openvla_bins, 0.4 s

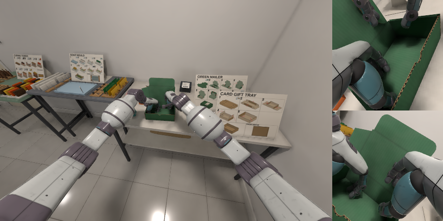R 14 -56 870, -14 42 90, -18 -90 40, 56, tips 21 21 153, 30 95 155, 6 99 154. L -103 16 931, 2 76 65, -67 49 -55, 54, tips 22 -21 152, 30 -98 154, 6 -93 153. Base. Head 4 42. Camera 1433, 0 -75 -66

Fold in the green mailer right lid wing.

127 137 128 88 119 94 116 128 128 128 128 128 128 127 126 128 128 128 128 128 128 128 116 128 128 128 128 128 128 128 128 128 128 128 128 128 128
